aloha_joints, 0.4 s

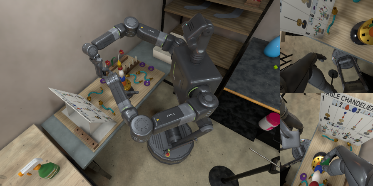R joints 111 27 -112 68 125 -92 7, 467 -168 1138, -69 -20 -69, 56 46 -69, 2, tips 15 38 125, 25 54 126, 7 55 125, -10 43 56, -21 40 53. L joints 94 18 -89 91 107 -101 90, 351 17 1083, -77 -9 -63, -59 -27 76, 96, tips 15 12 123, 23 -106 124, 6 -106 125, -10 -40 66, -22 -39 60. Torso joints 373. Base. Camera 346 559 1876, -5 -59 -80, -99 14 -4
[1.645, 0.315, -1.558, 1.595, 1.869, -1.763, 1.575, 1.00, 0.015, 0.012, 0.123, 0.023, -0.106, 0.124, 0.006, -0.106, 0.125, -0.010, -0.040, 0.066, -0.022, -0.039, 0.060, 1.945, 0.468, -1.960, 1.184, 2.180, -1.611, 0.129, 0.02, 0.015, 0.038, 0.125, 0.025, 0.054, 0.126, 0.007, 0.055, 0.125, -0.010, 0.043, 0.056, -0.021, 0.040, 0.053, 0.373, 0.000, 0.000, 0.000]

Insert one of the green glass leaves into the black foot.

[1.645, 0.314, -1.558, 1.594, 1.869, -1.763, 1.575, 1.00, 0.015, 0.012, 0.123, 0.023, -0.106, 0.124, 0.006, -0.106, 0.125, -0.010, -0.040, 0.067, -0.021, -0.039, 0.060, 1.952, 0.428, -1.989, 1.176, 2.143, -1.626, 0.190, 0.00, 0.018, 0.053, 0.120, 0.022, 0.046, 0.123, 0.006, 0.048, 0.122, -0.010, 0.044, 0.055, -0.020, 0.040, 0.054, 0.373, 0.000, 0.000, 0.000]
